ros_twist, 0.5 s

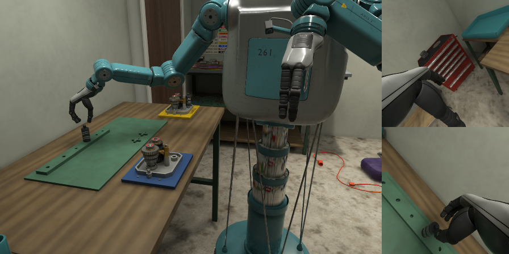R 273 -716 116, 1 -1 -100, 29 -96 1, 32, tips 15 23 124, 24 70 125, 6 70 125. L 468 66 316, 0 0 -100, -100 0 0, 96, tips 15 12 123, 21 -106 124, 4 -106 125. Base. Camera 1014 95 471, -85 -38 -37, -40 91 -2

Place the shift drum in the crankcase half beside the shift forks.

right_twist: {linear: {x: 0.001, y: 0.001, z: -0.021}, angular: {x: -0.01, y: 0.00, z: 0.00}}
right_gripper: {position: 0.038}
right_thumb: {thumb_x: 0.000, thumb_y: -0.007, thumb_z: 0.000}
right_index: {index_x: 0.000, index_y: 0.005, index_z: 0.000}
right_middle: {middle_x: 0.000, middle_y: 0.007, middle_z: 0.000}
left_twist: {linear: {x: 0.000, y: 0.000, z: 0.000}, angular: {x: 0.00, y: 0.00, z: 0.00}}
left_gripper: {position: 0.096}
left_thumb: {thumb_x: 0.000, thumb_y: 0.000, thumb_z: 0.000}
left_index: {index_x: 0.000, index_y: 0.000, index_z: 0.000}
left_middle: {middle_x: 0.000, middle_y: 0.000, middle_z: 0.000}
cmd_vel: {linear: {x: 0.000, y: 0.000}, angular: {z: 0.000}}
